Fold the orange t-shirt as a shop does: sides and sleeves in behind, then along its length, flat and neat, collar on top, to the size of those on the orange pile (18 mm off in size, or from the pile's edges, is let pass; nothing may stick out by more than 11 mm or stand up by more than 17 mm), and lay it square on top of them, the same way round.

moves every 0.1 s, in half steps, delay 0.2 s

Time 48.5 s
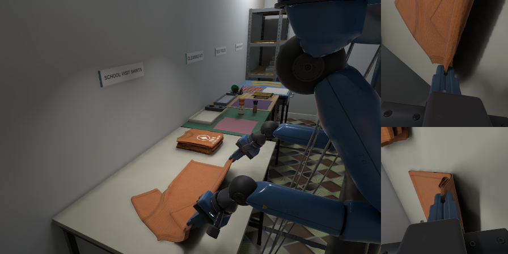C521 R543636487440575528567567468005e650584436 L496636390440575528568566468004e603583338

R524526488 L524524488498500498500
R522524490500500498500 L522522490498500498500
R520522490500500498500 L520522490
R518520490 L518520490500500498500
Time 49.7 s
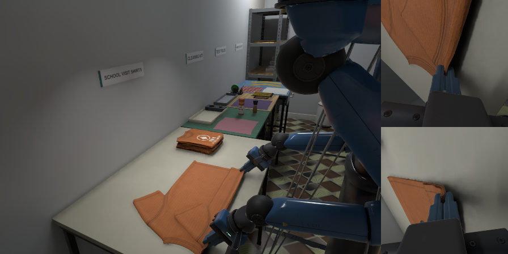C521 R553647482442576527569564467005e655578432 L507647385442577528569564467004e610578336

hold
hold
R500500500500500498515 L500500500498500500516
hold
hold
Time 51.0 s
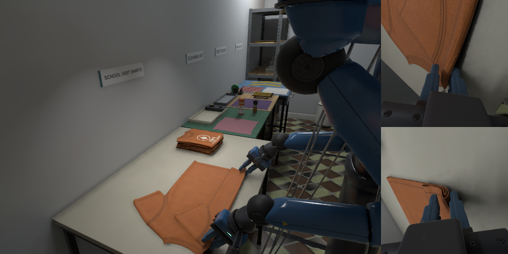C521 R554646482442577527570564467020e656577432 L508646385442577527569564467020e610577334

R514480494496500494500 L514480492496500492500
R516476494496500492503 L516476492496500492503
R516476492496500492500 L516476492496500492500
R514472492496500490506 L514472494496500490506
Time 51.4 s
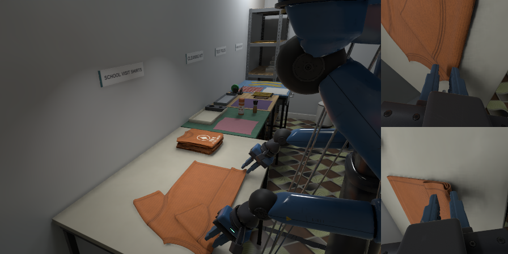C521 R556643481445579526572561465020e658576432 L510643383446580526572560465020e611576335

R510468496494500488500 L510468496496500490500
R500464500494500488504 L500464500494500488504
R488460506494500488500 L488460504494500488500
R474458512494500488504 L474458514494500488504
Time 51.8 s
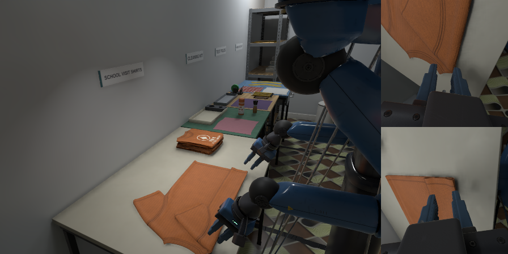C521 R559636479452585523576553463030e659574431 L513636382452585523576553464030e613574334

R460458516494500488500 L462458522494500486500
R444460520494500486500 L448460530494500486500
R430464526494500486500 L436464538494500488500
R420468530494500488500 L426468546494500488500
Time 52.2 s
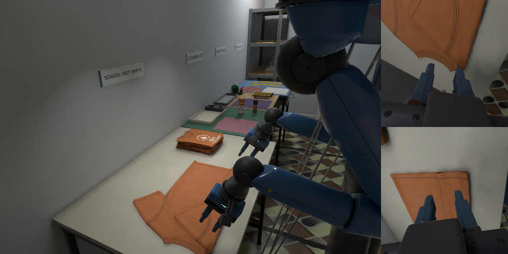C521 R553627482459589519581545461034e651583436 L507627386460590519581544462034e603583338

R412472534494500488500 L418472550494500486500
R406476534494500486500 L416478552492500486500
R404482534492500486500 L416482552492500488500
R408484534494500488500 L416484552494500488500
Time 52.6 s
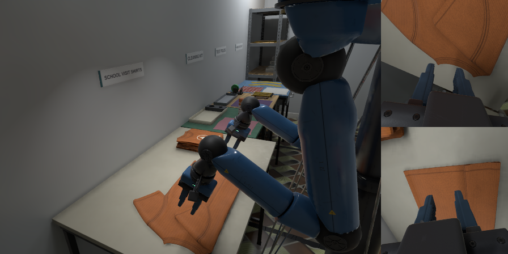C521 R532620489470594514585534459034e615600453 L488620397470594514585533459034e568600355

R412486534496500490500 L420488550496500490500
R420490530496500492500 L428490544498500492500
R432494524496500494500 L438494538498500492500
R448496518496500494500 L452496528496500494500
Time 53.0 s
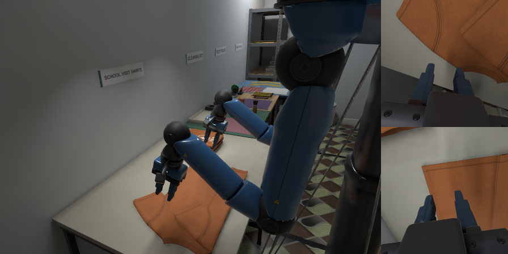C521 R514617496477597511587526458034e594602462 L472617407477597511587525458034e548602366

R464498512498500496500 L468498520496500496500
R480498508500500498500 L482500512
hold
R500500500 L500498500
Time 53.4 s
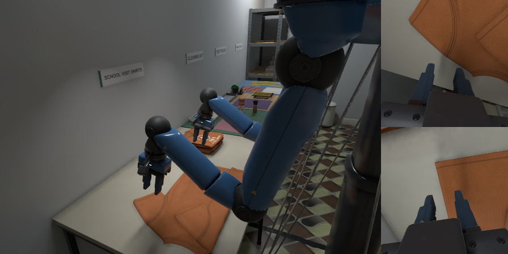C521 R503617500481598509588521458034e579599468 L462617413482598508588520458034e533599374

hold
hold
L498500502500502498500
R500500502498500498500 L496502508500504498500
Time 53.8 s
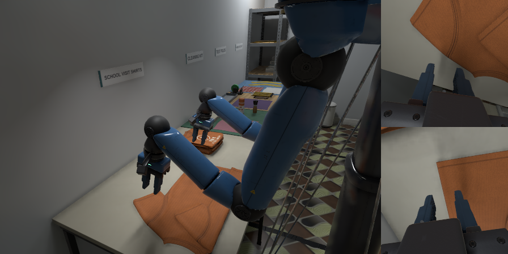C521 R503617500481598509588521458034e579599469 L462617413481598509588520458034e533599374

R500502504 L494504514498506498500
R498504504498500498500 L490504518498508498500
R498506506498500496500 L486504522498510498500
R498508506498500496500 L484506528496512496500
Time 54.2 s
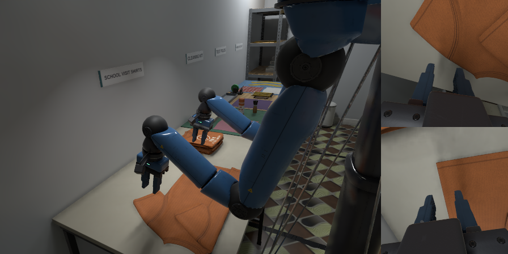C521 R503617500482598508588519458034e578599469 L461617415483598508587519454034e532598375

R498510508498500496500 L482510532496516496500
R498512510498500494500 L482512536496516496500
R498514510498500494500 L482514538496518494500
R498518508496500494500 L480514538496520494500
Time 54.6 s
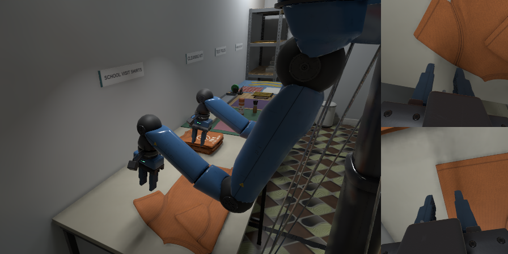C521 R503620502486599506589515457034e576598470 L456620422488599507582514444034e525596380

R498520508496500492500 L480518536496520494500
R498522508496500492500 L480524536496520494500
R498528506496500492500 L482530534496520494500
R498534506498500494500 L484532530496520496500
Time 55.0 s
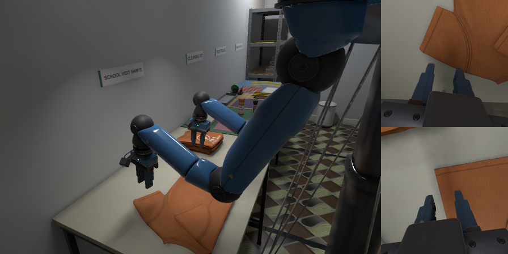C521 R502624504492600503590509457034e574597472 L452624430494600505573508432034e519592386

R500538506498500494500 L486536526496520496500
R500540506496500494500 L490540522496520494500
R500544504496500494500 L492542518496518494500
R500546502498500494500 L492544514496516496500
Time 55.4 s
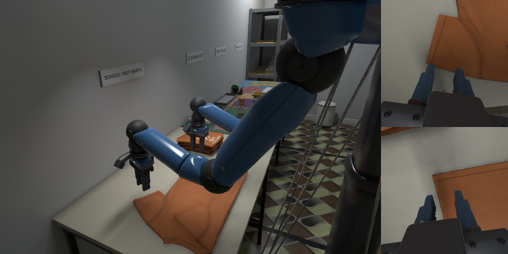C521 R502631505497600501590503457034e573597472 L449631436498600502563503422034e515589389

R500548502 L494546510
R500546502 L496544506500504500500
R502540500 L498540504
R500534500 L500532502
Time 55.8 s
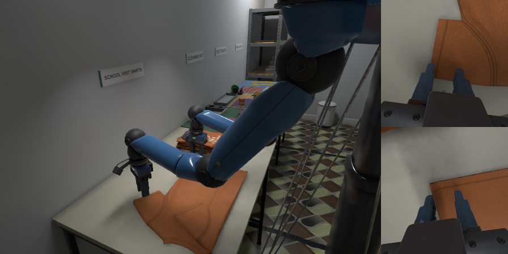C521 R502642506500600500590500457034e573596473 L447642439501600500555499417034e512586392

R500524500 L500524500
R500514500 L500516500
R500508500
hold
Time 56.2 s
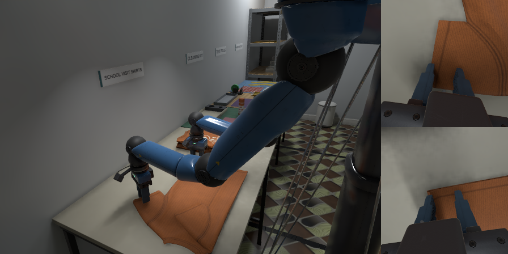C521 R502649506500600500590500457034e574597472 L447648439501600500555500416034e512586393

hold
hold
L500502500
R500502500
L500502500
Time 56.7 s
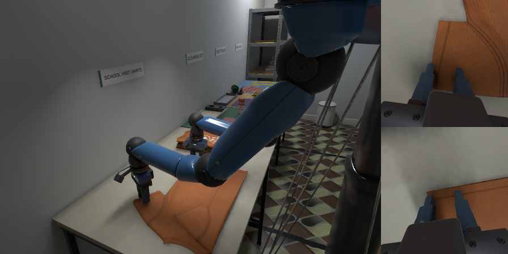C521 R502649506500600500590500457034e574597472 L447649439501600500555500416034e512586393

R502502500
R502502500 L500502500
R500502500 L500504500
R500502498
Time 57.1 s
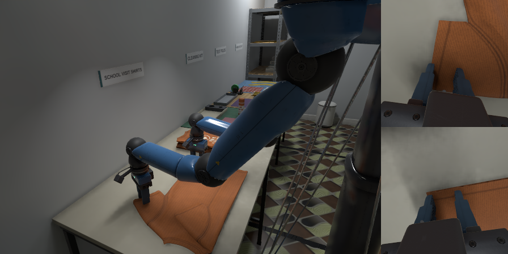C521 R502650506500600500590500457034e574597472 L447649439501600500555500416034e512586393

R500502498
R500502500 L502502498
R500502500 L502504498
R500504500 L500506500
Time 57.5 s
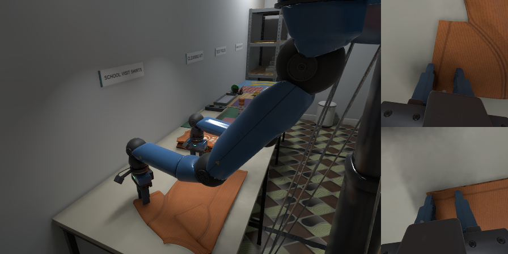C521 R502650506500600500590500457034e574597472 L447650439501600500555500416034e512586393

L500506500
hold
R500504500
hold
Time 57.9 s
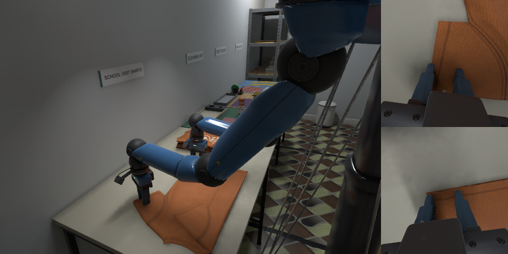C521 R502650506500600500590500457034e574597472 L447650439500600500555500416034e512586393

L500506500
hold
hold
R500504500498500500496 L500506500498500500496
R502504500 L502506498
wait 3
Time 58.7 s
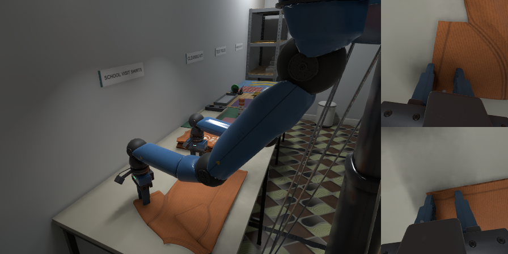C521 R502650506500600499590500457034e574597472 L447650439500600500555500416031e512586393

hold
hold
R500506500
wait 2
R500504500 L500504498500500498500
L500506498
hold
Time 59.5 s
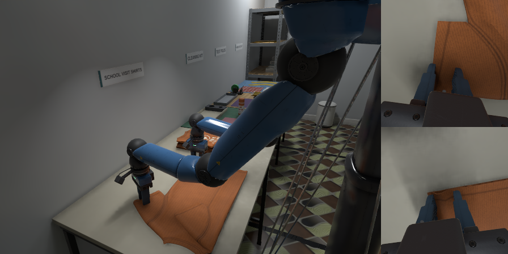C521 R502650506500600499590500457030e574597472 L447650439500600500555500416030e512586393

hold
hold
hold
hold
R502506500
hold
hold
R500504500
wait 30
R502506498 L502506498
R502504498500500498496 L502506498500500500496
R504504498 L502506496
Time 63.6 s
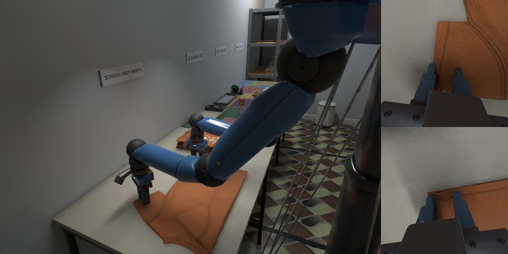C521 R502650506500600499590500457030e574597472 L447650439500600500555500416030e512586393

R504504498500500500500
L504506496
R502506498500500500496 L504506496498500498495
R502504498
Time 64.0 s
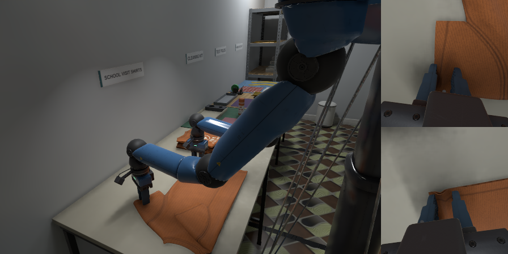C521 R502650506500600500590500457026e574597472 L447650439500600501555501416026e512586392

hold
R502506500
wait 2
L502506498
hold
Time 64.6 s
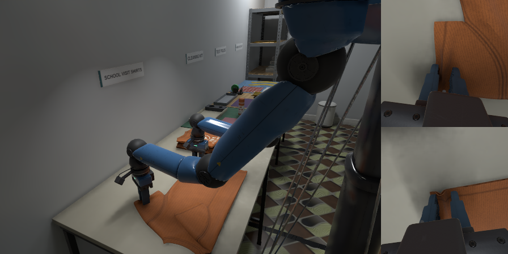C521 R503650505500600500590500457022e575597472 L448650438501600500555500416022e512586392

hold
hold
hold
hold
hold
hold
R502504500
hold
R502506500
hold
hold
hold
L500508498
hold
L502506498
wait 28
R502504498
R502504498500500500495 L502506496500500500496
R504506498
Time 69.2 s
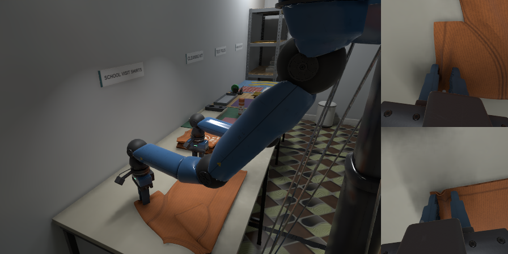C521 R503650505500600500590500457022e575597472 L448650438501600500555500416022e512586392

L502506496
hold
hold
hold
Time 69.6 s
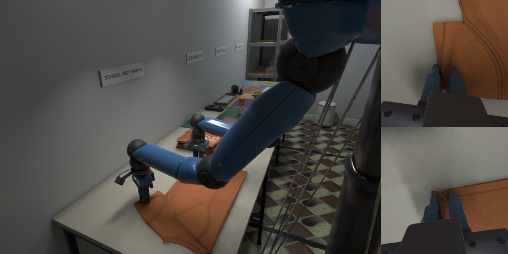C521 R503650505500600500590500457018e575598471 L448650438500600500555500416018e513587391

hold
L502506498
R502504500500500500496 L502506496498498498496
R504504498
L502506496500500500500
R502506500
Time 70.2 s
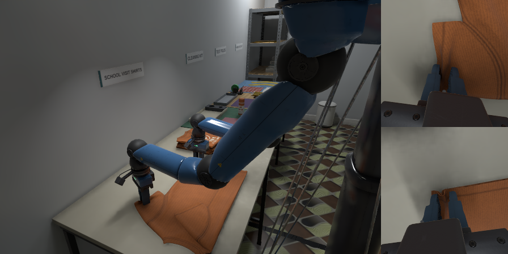C521 R503650505500600500590500457017e576598471 L448650438501600500555500417018e513587391

R500506500
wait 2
R502506500 L502506498
R502506498498500498496 L502508496498500498496
hold
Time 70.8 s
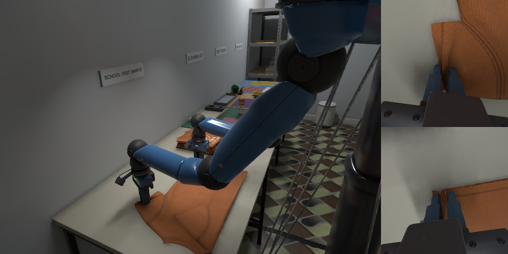C521 R504650505500600500590500457014e576598471 L448650437500600500555500417014e513587391

R502506498500500500500 L502508496
R504506498 L504506496
R504506498500500500490 L504508494500500500495
R504504498500500500495 L504508496500500500495
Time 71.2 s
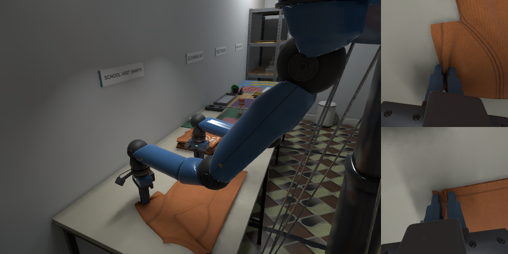C521 R504650505500600500590500457011e576598471 L448650437501600500555500417010e513587391

L502508496
R504506500 L502508496
hold
L502506496498500498490
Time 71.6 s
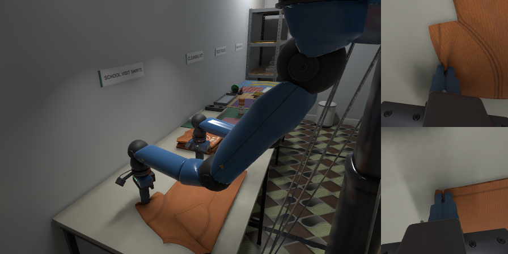C521 R505650504500600500590500457004e577598471 L449650437500600500555500416005e514588390

R502504498
hold
L502508498
R502506500 L502506498
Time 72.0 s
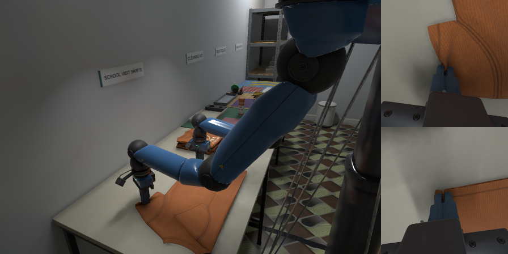C521 R505650504500600500590500457004e577598471 L449650436501600500555500416004e514588391

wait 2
R500504500498500498500 L502504498500498500500
L502500498500496502500
R502502500 L502494498500496502500
R502498500 L502488498502496500500
